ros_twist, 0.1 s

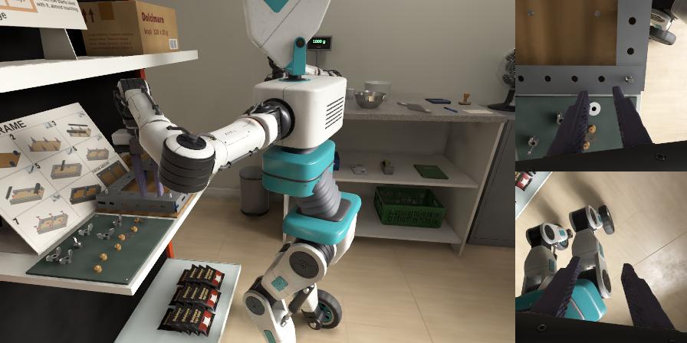R 231 -294 107, -26 14 -96, -49 -87 0, 56. L 285 428 71, 0 -1 -100, -86 -51 0, 32. Base. Camera -322 892 435, 47 -79 -40, -86 -51 -1

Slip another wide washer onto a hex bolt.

right_twist: {linear: {x: 0.000, y: 0.000, z: 0.000}, angular: {x: 0.00, y: 0.00, z: 0.00}}
right_gripper: {position: 0.056}
left_twist: {linear: {x: -0.027, y: 0.135, z: -0.036}, angular: {x: 0.02, y: -0.02, z: -0.67}}
left_gripper: {position: 0.032}
cmd_vel: {linear: {x: 0.000, y: 0.000}, angular: {z: 0.00}}
